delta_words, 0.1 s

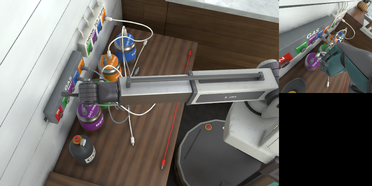R -214 1060 558, -19 97 -16, 9 18 98, 12, tips 13 34 122, 23 61 122, 6 60 122, -8 29 65, -17 32 56. Base. Camera 2155, 0 87 49, 100 0 0

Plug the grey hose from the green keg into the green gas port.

R left 12 down 18 away 3 tipaway 1 ccw 1 tipright 2 close 12t502519493i499491498m499488495r500500498l501500502 B500500500
